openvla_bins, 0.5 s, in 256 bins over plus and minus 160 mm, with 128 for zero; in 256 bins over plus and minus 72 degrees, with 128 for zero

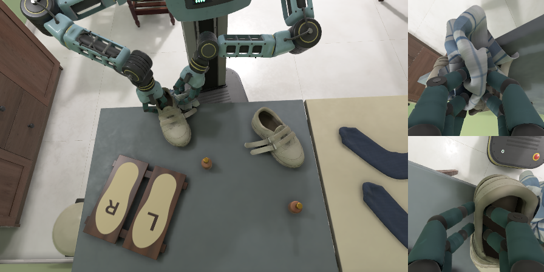R -176 -112 866, 6 39 92, 93 -36 9, 0, tips 19 -6 130, 19 10 131, -19 6 130, -19 -8 131. L -78 -141 874, -41 65 64, 77 62 -14, 0, tips 19 5 132, 19 -9 132, -19 -6 132, -19 8 133. Base. Camera 795, -6 -39 -92

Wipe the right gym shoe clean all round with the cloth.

128 128 128 128 128 128 0 128 127 129 128 128 127 128 128 128 128 128 128 128 128 128 128 128 128 0 128 128 128 128 128 128 128 128 128 128 128 128 128 128 128
